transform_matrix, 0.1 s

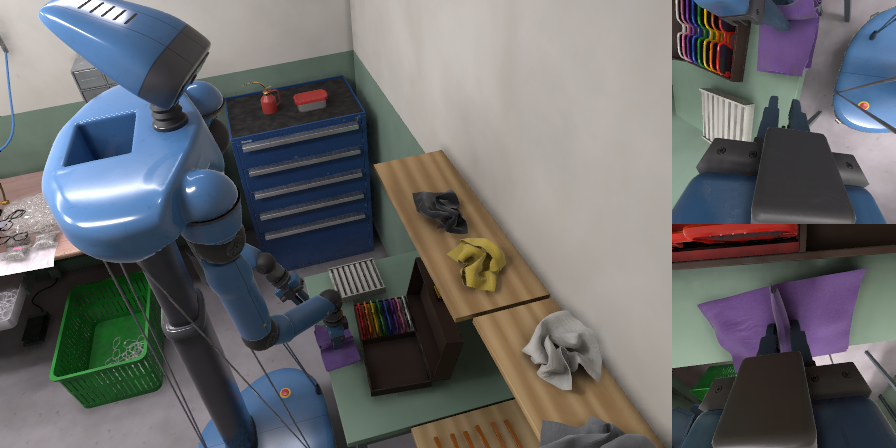R 317 -24 14, 0 0 -100, 1 -100 0, 20. L 250 117 78, 50 -31 -81, -85 0 -52, 18. Base. Camera 201 -1064 1463, 12 75 -66, 97 -24 -9
right matrix: 1.000 0.009 -0.001 0.317 0.009 -1.000 0.003 -0.024 -0.001 -0.003 -1.000 0.014; gripper: 0.020
left matrix: -0.167 -0.852 0.497 0.250 -0.949 0.003 -0.314 0.117 0.266 -0.524 -0.809 0.078; gripper: 0.018
base: 0.000 0.000 0.000

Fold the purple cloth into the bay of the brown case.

right matrix: 1.000 0.009 -0.003 0.316 0.009 -1.000 -0.004 -0.025 -0.003 0.004 -1.000 0.011; gripper: 0.019
left matrix: -0.167 -0.852 0.496 0.251 -0.949 0.003 -0.314 0.117 0.266 -0.524 -0.809 0.078
